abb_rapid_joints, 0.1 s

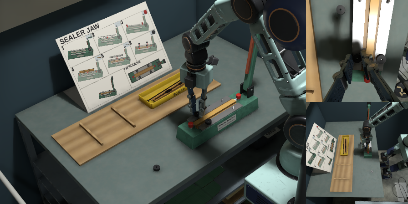R joints -18 24 -20 115 12 42 64, 461 12 87, 0 0 -100, -95 -31 0, 21. Torso joints 373. Base. Camera -523 875 1151, 65 -45 -61, -61 -79 -8
MoveAbsJ [-18.4,24.2,-19.6,115.4,11.6,42.0,63.9], vmax, fine, tool0;
g_MoveTo 20.6;
Set_torso [373.3];
Set_base [0.0,0.0,0.0];

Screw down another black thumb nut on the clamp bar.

MoveAbsJ [-14.7,23.8,-15.2,115.4,8.8,41.6,47.2], vmax, fine, tool0;
g_MoveTo 12.0;
Set_base [0.1,0.0,0.0];
